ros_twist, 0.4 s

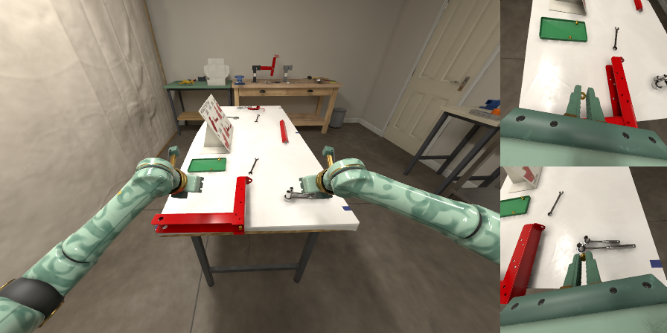R 612 -193 149, 70 13 -71, 20 -98 1, 10. L 614 185 148, 69 -15 -70, -20 -98 2, 11. Base. Head 0 35. Camera 177 0 532, 82 0 -57, 0 -100 0

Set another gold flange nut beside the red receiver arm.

right_twist: {linear: {x: -0.013, y: 0.068, z: -0.002}, angular: {x: 0.19, y: 0.17, z: -0.58}}
right_gripper: {position: 0.000}
left_twist: {linear: {x: -0.063, y: 0.009, z: -0.032}, angular: {x: 0.00, y: 0.10, z: 0.09}}
left_gripper: {position: 0.000}
cmd_vel: {linear: {x: 0.001, y: 0.000}, angular: {z: 0.000}}
head: {pan: 0.00, tilt: 0.00}
